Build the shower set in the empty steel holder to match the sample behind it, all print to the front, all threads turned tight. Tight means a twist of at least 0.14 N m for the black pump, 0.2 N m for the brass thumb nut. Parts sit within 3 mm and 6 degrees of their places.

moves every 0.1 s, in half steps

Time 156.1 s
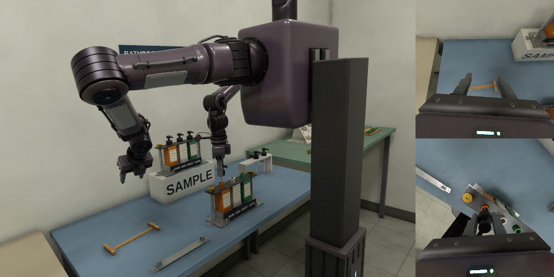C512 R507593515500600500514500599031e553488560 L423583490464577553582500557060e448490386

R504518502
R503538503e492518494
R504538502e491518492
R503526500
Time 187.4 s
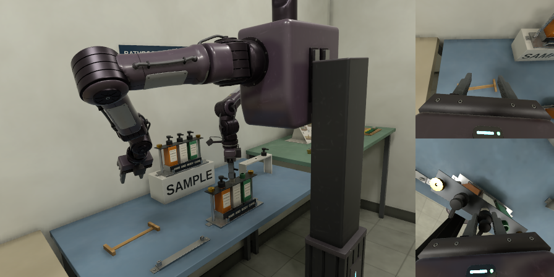C512 R519601526500600500514500599031e567492568 L423583490464577553582500557060e448490386

R504510499e496502498
R504508499e497502500
R503506500
R503500500
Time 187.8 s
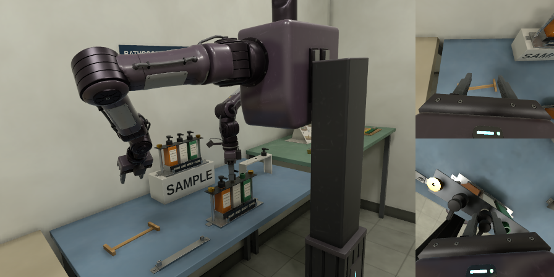C512 R519603526500600500514500599031e566493567 L423583490464577553582500557060e448491386

hold
hold
R503504500
R503508500
R503506500
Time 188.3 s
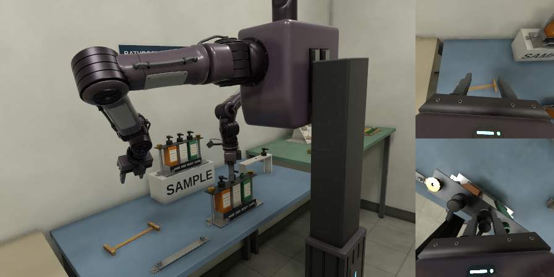C512 R519603526500600500514500599031e566493567 L423583490464577553582500557060e448491386

R503504500
hold
hold
hold
hold
